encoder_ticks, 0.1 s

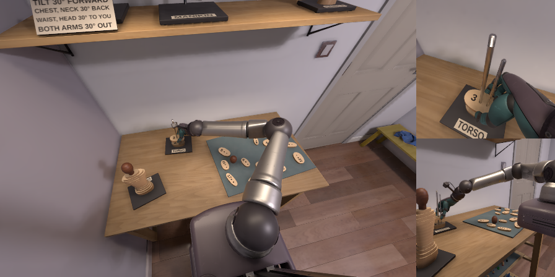R joints 36 87 73 97 57 -37 -88, 624 191 81, 0 47 -88, 100 -2 -1, 29, tips 16 17 125, 14 76 125, 6 45 63, -10 43 56, -22 42 50. Torso joints 687. Base. Camera 17 137 806, 61 -13 -79, -21 -98 0
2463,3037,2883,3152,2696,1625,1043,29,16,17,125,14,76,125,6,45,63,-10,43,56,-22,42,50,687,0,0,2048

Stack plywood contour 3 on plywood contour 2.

2457,3075,2862,3141,2640,1635,1067,14,16,26,124,15,67,124,6,45,63,-10,43,56,-21,42,50,686,0,0,2048
